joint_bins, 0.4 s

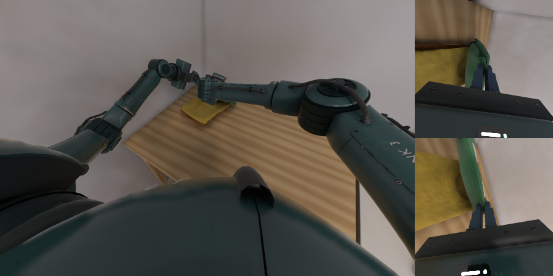R joints 87 -12 -108 57 35 -66 18, 650 103 914, 85 -4 -52, 50 -25 83, 7. L joints 48 30 -30 71 55 -50 76, 710 239 913, 75 -36 -55, 50 -24 83, 7. Torso joints 357. Base. Head 14 53. Camera 102 18 1276, 59 15 -79, 25 -97 0

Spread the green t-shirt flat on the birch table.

129 126 123 130 134 128 133 17 123 131 129 132 129 128 129 15 128 128 128 128 128 128
